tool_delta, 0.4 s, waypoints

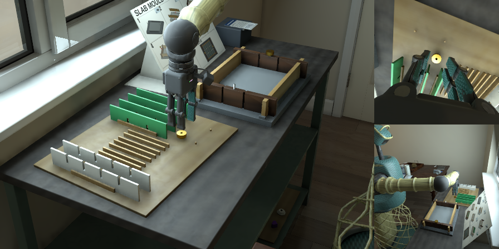R -15 680 1156, 0 100 1, -52 0 -85, 41. Camera 754, 0 52 85, 100 0 0

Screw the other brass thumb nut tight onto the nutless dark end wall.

R500499541500500500500
